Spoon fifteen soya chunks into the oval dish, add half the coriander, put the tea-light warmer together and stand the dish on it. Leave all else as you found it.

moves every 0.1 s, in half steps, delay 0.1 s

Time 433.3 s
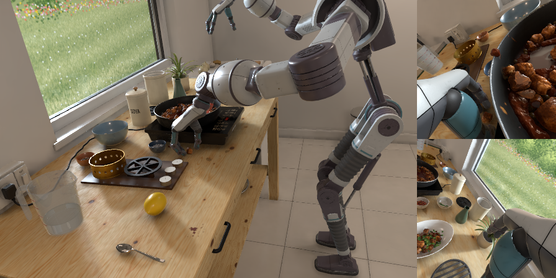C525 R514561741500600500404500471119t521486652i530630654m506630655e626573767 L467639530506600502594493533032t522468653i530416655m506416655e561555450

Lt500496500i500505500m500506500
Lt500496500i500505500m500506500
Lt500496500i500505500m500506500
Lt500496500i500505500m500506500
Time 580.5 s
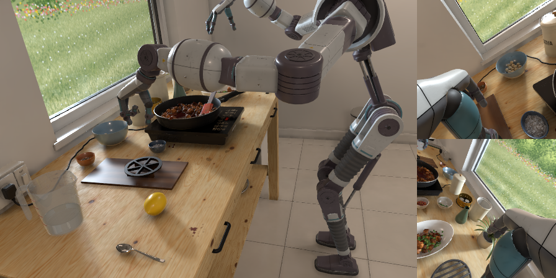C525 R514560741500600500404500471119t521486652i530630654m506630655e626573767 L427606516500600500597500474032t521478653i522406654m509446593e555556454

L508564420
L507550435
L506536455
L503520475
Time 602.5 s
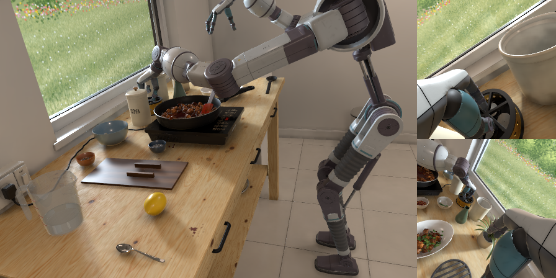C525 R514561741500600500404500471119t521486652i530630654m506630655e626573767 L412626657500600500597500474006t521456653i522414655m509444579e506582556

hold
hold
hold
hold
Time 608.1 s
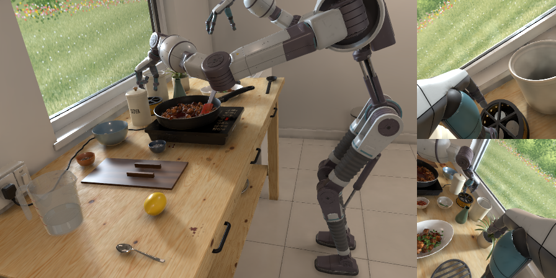C525 R514561741500600500404500471119t521486652i530630654m506630655e626573767 L413611657500600500597500474029t521476653i522408655m509445592e503575556

hold
hold
hold
hold
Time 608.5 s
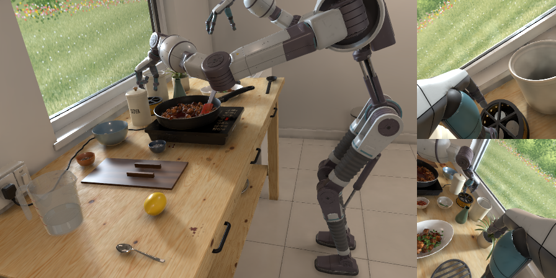C525 R514561741500600500404500471119t521486652i530630654m506630655e626573767 L413611657500600500597500474029t521476653i522408655m509445592e503575556

hold
hold
hold
hold
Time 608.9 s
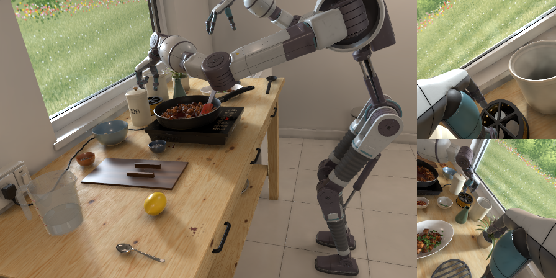C525 R514561741500600500404500471119t521486652i530630654m506630655e626573767 L413611657500600500597500474029t521476653i522408655m509445592e503575556

hold
hold
hold
hold
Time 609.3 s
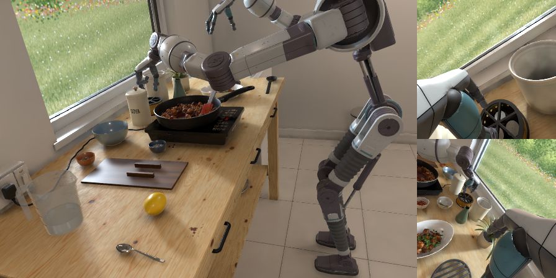C525 R514561741500600500404500471119t521486652i530630654m506630655e626573767 L413611657500600500597500474029t521476653i522408655m509445592e503575556

hold
hold
hold
hold
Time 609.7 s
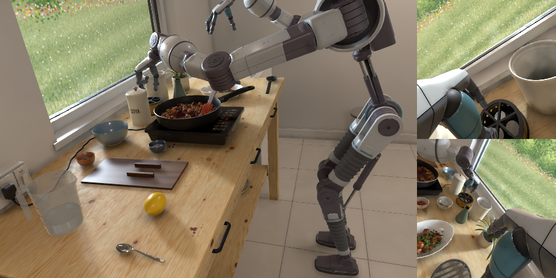C525 R514561741500600500404500471119t521486652i530630654m506630655e626573767 L413611657500600500597500474029t521476653i522408655m509445592e503575556

hold
hold
hold
hold
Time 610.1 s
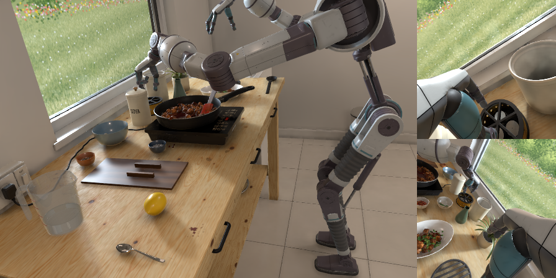C525 R514561741500600500404500471119t521486652i530630654m506630655e626573767 L413611657500600500597500474029t521476653i522408655m509445592e503575556

hold
hold
hold
hold
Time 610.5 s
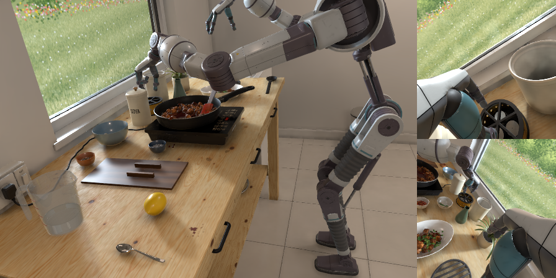C525 R514561741500600500404500471119t521486652i530630654m506630655e626573767 L413611657500600500597500474029t521476653i522408655m509445592e503575556

hold
Le496484493
Le489462486
Le486446480
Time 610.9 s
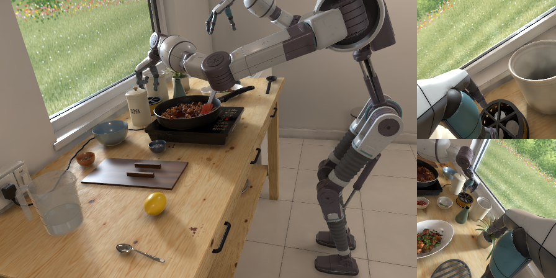C525 R514561741500600500404500471119t521486652i530630654m506630655e626573767 L413611657500600500597500474029t521476653i522408655m509445592e502572554

Le485442481
Le488440484
Le487440487
Le490438490
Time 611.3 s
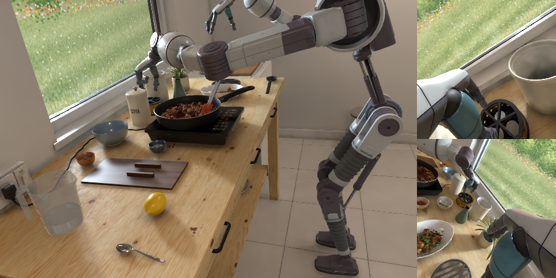C525 R514561741500600500404500471119t521486652i530630654m506630655e626573767 L413612657500600500597500474029t521476653i522408655m509445592e499559551

Le492438494
Le493436498
Le494438500
Le497440503
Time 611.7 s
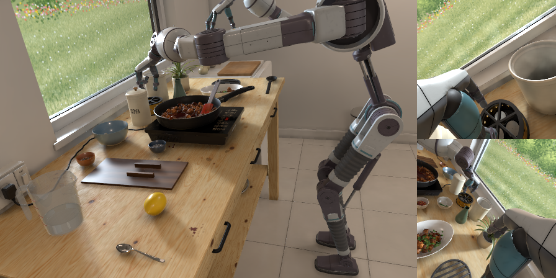C525 R514561741500600500404500471119t521486652i530630654m506630655e626573767 L413612657500600500597500474029t521476653i522408655m509445592e498547551

Le498438507
Le501438507
L500500500e501438513
Le503438517
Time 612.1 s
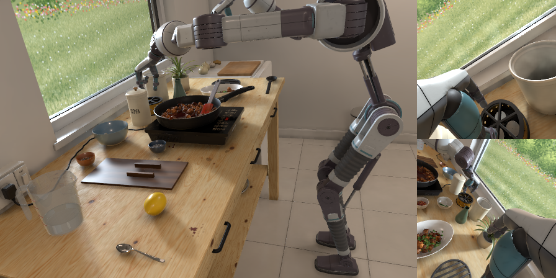C525 R514561741500600500404500471119t521486652i530630654m506630655e626573767 L413612657500600500597500474029t521476653i522408655m509445592e498534553

Le505444517
hold
L500498500e501486507
hold
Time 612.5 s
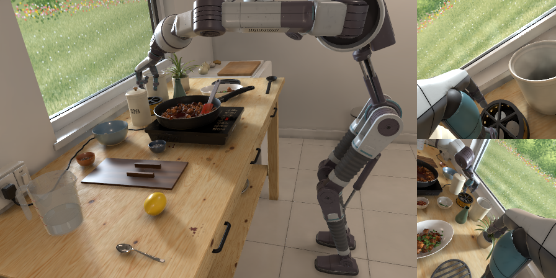C525 R514560741500600500404500471119t521486652i530630654m506630655e626573767 L413611657500600500597500474029t521476653i522408655m509445592e498526555

hold
hold
hold
hold
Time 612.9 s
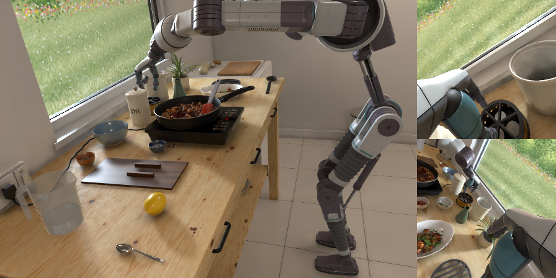C525 R514561741500600500404500471119t521486652i530630654m506630655e626573767 L412611657500600500597500474029t521476653i522408655m509445592e498526555

hold
hold
Lt500501500i500498500m500500501
Lt500509502i501489502m499499514
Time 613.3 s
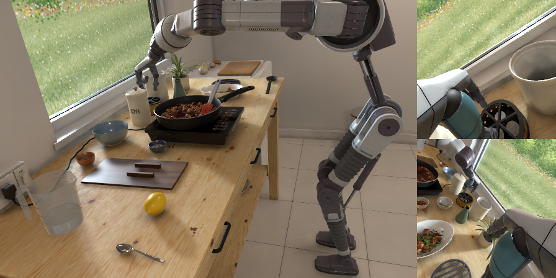C525 R514561741500600500404500471119t521486652i530630654m506630655e626573767 L412611657500600500597500474029t521476653i522408655m509445592e498526555

Lt500522501i501476501m498488538
Lt501528500i504473500m496454556
Lt501528497i503476497m497429545
Lt500519497i507485497m499438522
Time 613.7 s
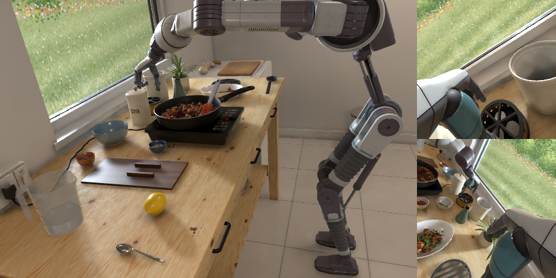C525 R514561741500600500404500471119t521486652i530630654m506630655e626573767 L413611657500600500597500474080t522500654i524380656m506420644e498526555

Lm501470503
Lt500503499m501488499
Lm500495500
hold
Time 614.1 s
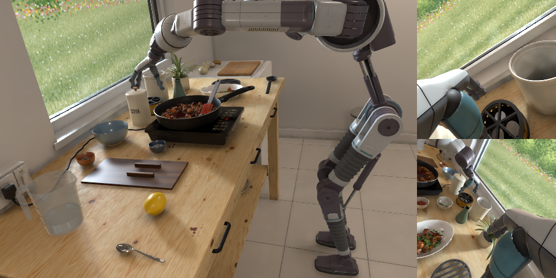C525 R514561741500600500404500471119t521486652i530630654m506630655e626573767 L412611657500600500597500474119t521514652i530372654m506372654e498526555

hold
hold
hold
hold
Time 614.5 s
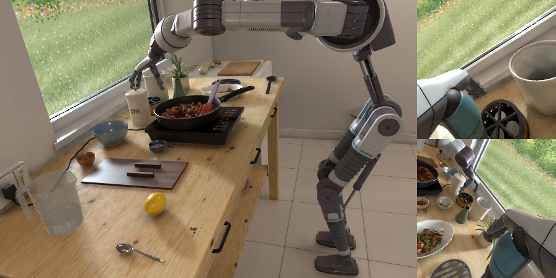C525 R514561741500600500404500471119t521486652i530630654m506630655e626573767 L413611657500600500597500474119t522514652i530372654m506369654e498526555

hold
hold
hold
hold
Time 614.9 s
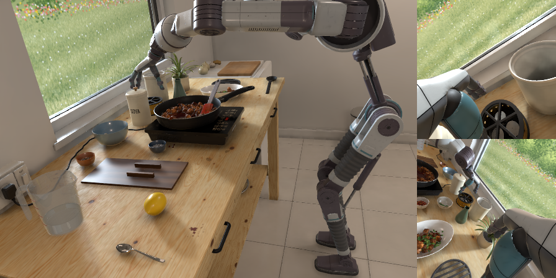C525 R514561741500600500404500471119t521486652i530630654m506630655e626573767 L412611657500600500597500474119t522514652i530372654m506369654e498526555

hold
hold
hold
hold
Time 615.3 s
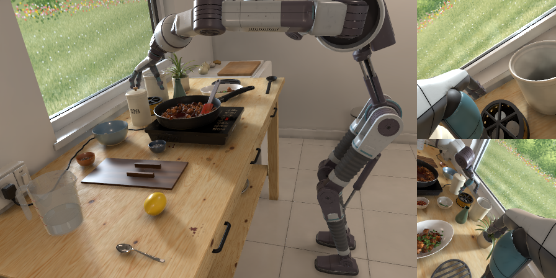C525 R514561741500600500404500471119t521486652i530630654m506630655e626573767 L412611657500600500597500474119t522514652i530372654m506369654e498526555

hold
hold
hold
hold
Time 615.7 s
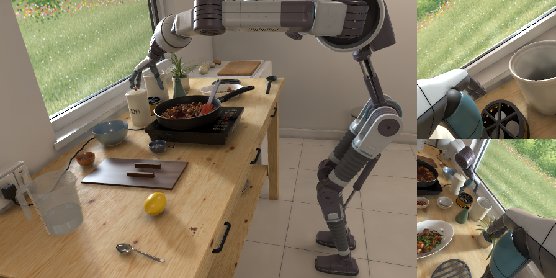C525 R514561741500600500404500471119t521486652i530630654m506630655e626573767 L412611657500600500597500474119t522514652i530372654m506369654e498526555

hold
hold
hold
hold
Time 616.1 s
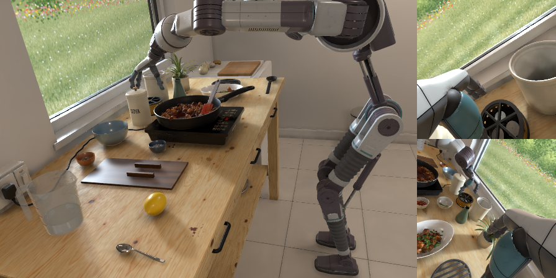C525 R514561741500600500404500471119t521486652i530630654m506630655e626573767 L412611657500600500597500474119t522514652i530372654m506369654e498526555

hold
hold
hold
hold
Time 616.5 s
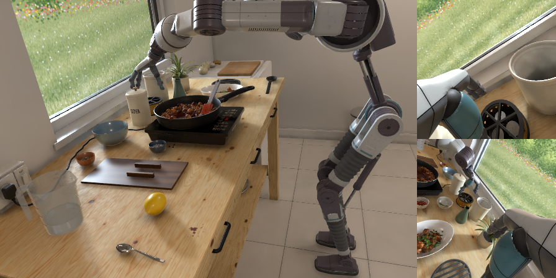C525 R514561741500600500404500471119t521486652i530630654m506630655e626573767 L412611657500600500597500474119t522514652i530372654m506369654e498526555

hold
hold
hold
hold
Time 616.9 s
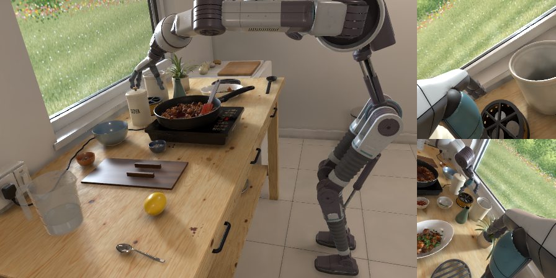C525 R514561741500600500404500471119t521486652i530630654m506630655e626573767 L413611657500600500597500474119t522514652i530372654m506369654e498526555

hold
hold
hold
hold
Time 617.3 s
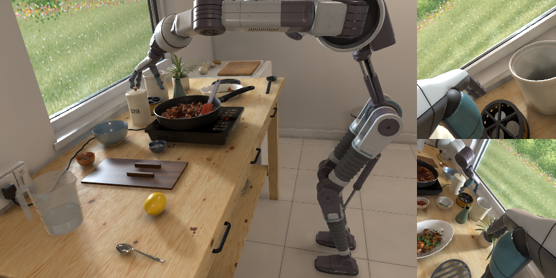C525 R514561741500600500404500471119t521486652i530630654m506630655e626573767 L412611657500600500597500474119t522514652i530372654m506369654e498526555

hold
hold
hold
hold
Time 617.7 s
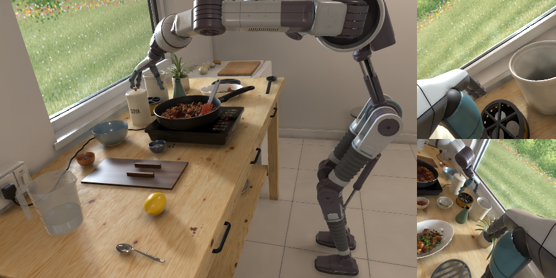C525 R514561741500600500404500471119t521486652i530630654m506630655e626573767 L412611657500600500597500474119t522514652i530372654m506369654e498526555

hold
hold
hold
hold
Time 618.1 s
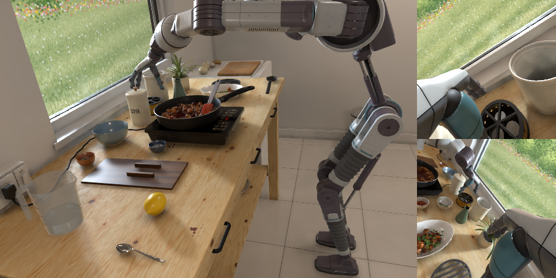C525 R514561741500600500404500471119t521486652i530630654m506630655e626573767 L412611657500600500597500474119t522514652i530372654m506369654e498526555

hold
hold
hold
hold
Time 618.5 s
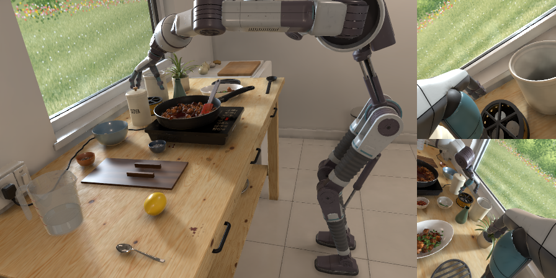C525 R514561741500600500404500471119t521486652i530630654m506630655e626573767 L412611657500600500597500474119t522514652i530372654m506369654e498526555

hold
hold
hold
hold
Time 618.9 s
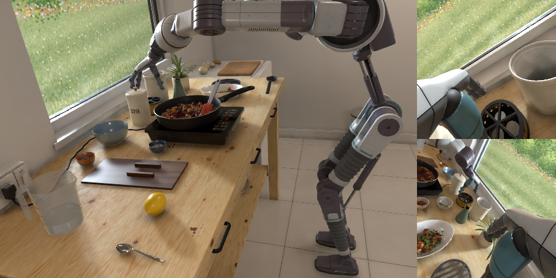C525 R514561741500600500404500471119t521486652i530630654m506630655e626573767 L412611657500600500597500474119t522514652i530372654m506369654e498526555

hold
hold
hold
hold
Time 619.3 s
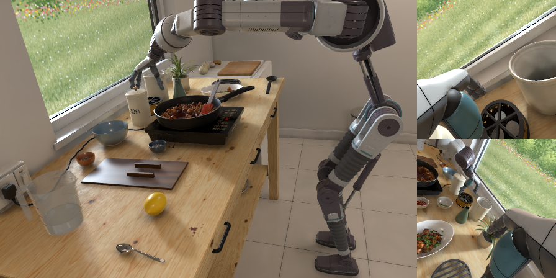C525 R514561741500600500404500471119t521486652i530630654m506630655e626573767 L412611657500600500597500474119t522514652i530372654m506369654e498526555

hold
hold
hold
hold
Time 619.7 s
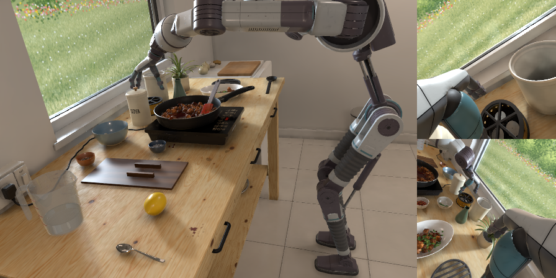C525 R514561741500600500404500471119t521486652i530630654m506630655e626573767 L412611657500600500597500474119t522514652i530372654m506369654e498526555

hold
hold
hold
hold
